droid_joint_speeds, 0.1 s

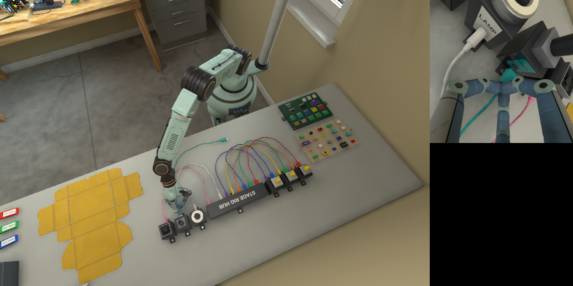R joints 53 53 75 62 34 -27, 489 -516 35, 58 -9 -81, 20 -95 25, 0, tips 0 -8 134, 6 3 132, -6 8 135. Torso joints 282. Base. Camera 705 -377 1019, -42 13 -90, 38 92 -4

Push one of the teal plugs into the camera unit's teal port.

[-0.03, 0.02, -0.04, -0.02, -0.01, 0.05, 0.97, 0.000, 0.000, 0.000, 0.000, 0.000, 0.000, 0.000, 0.000, 0.000, 0.000, 0.000, 0.000, 0.00]
